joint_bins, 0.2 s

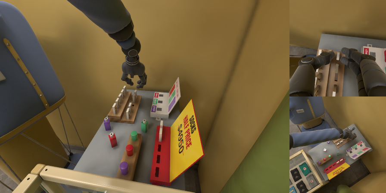R joints 124 -2 -118 112 -19 18 -160, 502 354 967, -20 47 -86, 96 26 -8, 17, tips 0 -20 176, 15 19 178, -15 19 178. Torso joints 607. Camera 792 -250 1308, -30 78 -54, 94 35 -2

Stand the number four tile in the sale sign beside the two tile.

123 128 126 128 129 125 125 29 128 128 128 128 128 128 128 128 128 128
